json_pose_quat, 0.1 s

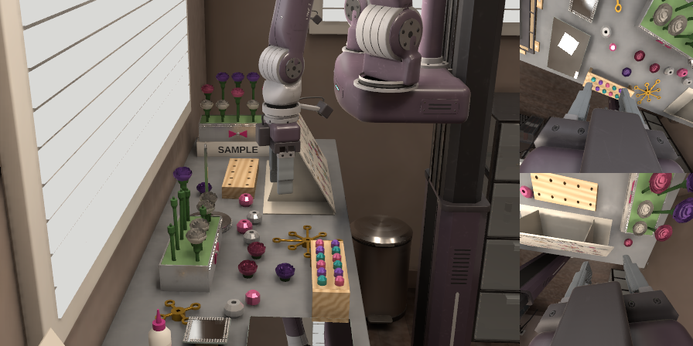R 270 -496 322, 3 3 -100, 34 -94 -2, 59. L 269 358 269, -1 -1 -100, 25 -97 1, 51. Base. Camera 249 1563 741, 5 -93 -35, -100 -5 0
{"right": {"position": [0.270, -0.496, 0.322], "rotation": [0.014, -0.984, -0.175, -0.016], "gripper": 0.059}, "left": {"position": [0.269, 0.358, 0.269], "rotation": [0.003, 0.992, 0.128, -0.004], "gripper": 0.051}, "base": [0.000, 0.000, 0.000]}

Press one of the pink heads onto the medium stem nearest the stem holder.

{"right": {"position": [0.257, -0.553, 0.320], "rotation": [0.007, -0.988, -0.153, -0.006]}}
